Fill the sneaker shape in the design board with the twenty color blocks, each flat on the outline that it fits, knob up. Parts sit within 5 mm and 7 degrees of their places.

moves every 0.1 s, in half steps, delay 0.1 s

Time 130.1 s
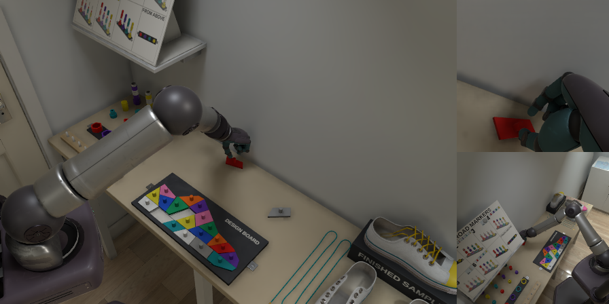C543 R506724488500600500582500557010t516529624i515565626m507544574r490540566l479539560e473614403

R499518498
R499526498
R499528498t499504501i500494500
R500522496
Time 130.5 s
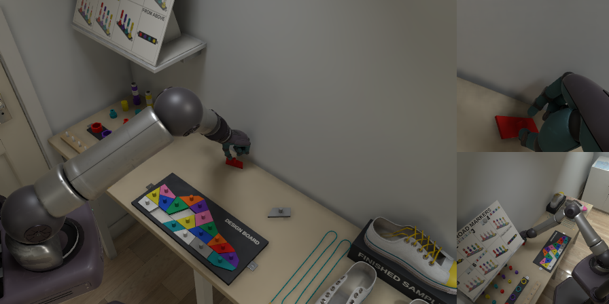C543 R506727488500600500582500557010t516529624i515565626m507544574r490540566l479539560e474616404

R501514497t500504500i501493500
Rt500506500i501493500
R499502498t500506500i501493500
Rt500503499i500496498
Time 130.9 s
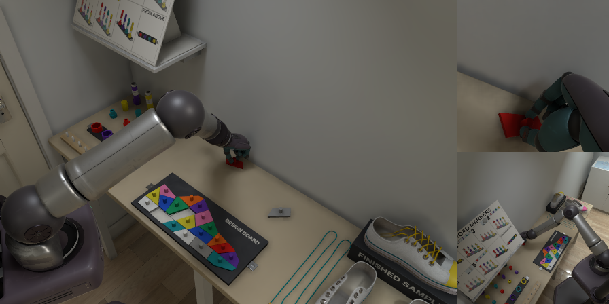C543 R506730488500600500582500557003t515533625i516558626m507544574r490540566l479539560e474618405

R498496496t501507497i501492496m500499498r500500498l500500498
R498478496t501508496m500500497r500500497l501500497
R496454493500504500500t501510497i501491497m500500497
R489440483500516500500m500500497r500500497l501500497
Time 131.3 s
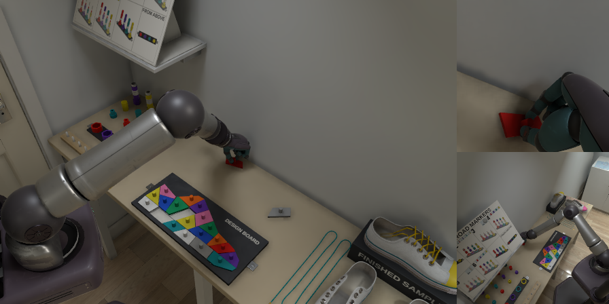C543 R506730488500600500582500557001t515534624i516557625m507544572r490540564l479539558e474618405

R480440470500530500500m500500497r500500497
R466458452500552500500
R455478438500568500500m500500497r500500497l500500498
R447494428500580500500
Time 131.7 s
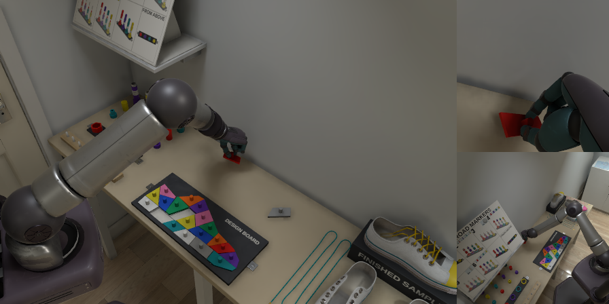C543 R503720483500600500591500542001t515535624i516557626m507544569r490540561l479539555e470609403

R445500423500584500500m500500497r500501498l500501498
R446500420500586500500
R446500420498588501500
R446498420498588501500m500500499r499501499l500501499
